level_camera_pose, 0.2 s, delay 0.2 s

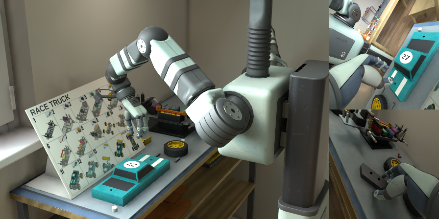R 248 746 1938, -3 97 -26, -100 0 9, 28, tips 13 12 105, 13 66 105, 5 37 63, -9 34 55. L -102 621 1470, 0 100 1, -72 -1 69, 24, tips 13 -21 104, 20 -57 106, 5 -57 106, -9 -34 55. Base. Camera 772, 0 35 94, 100 1 0
R562687734497597474400500509028t500500500i500500500m500500500r500500500 L474655618500600501428499569024t500500500i500500500m500500500r500500500 B500500500

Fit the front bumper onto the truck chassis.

R562686734497597474400500509025t500502500i500498500m500500499 Lt501500500i500499500m500500499
